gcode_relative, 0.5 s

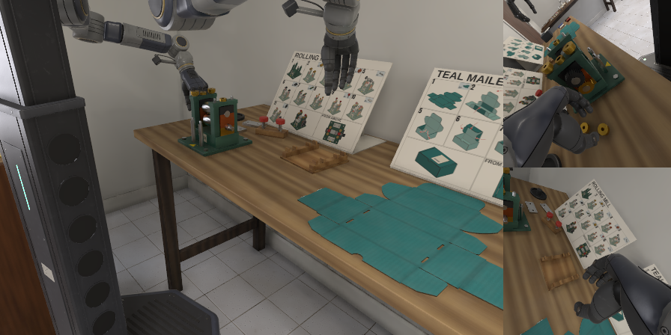R 375 -373 247, 0 0 -100, 94 35 0, 44, tips 15 17 124, 22 76 126, 4 76 126, -13 76 121, -27 78 109. L 490 201 79, -1 0 -100, 27 96 0, 35, tips 15 -22 124, 24 -71 125, 6 -72 125, -10 -40 66, -21 -39 59. Base. Camera -405 -717 411, 74 54 -41, 59 -81 0

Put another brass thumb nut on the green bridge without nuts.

T2 G91 G1 X0.9 Y1.0 Z-29.1 A0.0 B-0.1 C0.5 S35.2
